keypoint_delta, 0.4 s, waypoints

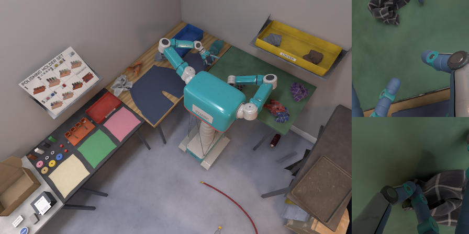R 412 1532 1030, 25 95 17, 77 -30 56, 0, tips 0 0 123, 81 0 119, 0 7 128, -82 0 119. L 219 1374 1245, 63 72 -30, -43 0 -90, 40, tips 0 26 123, 96 0 109, 0 -27 124, -90 0 114. Base. Camera 2350, -7 89 45, 100 8 0

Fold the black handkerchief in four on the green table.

R503477504500501500500501500t500526479i496500502m500455462r503500501 L500500500498500496502500504i500500500m500500500r496500496
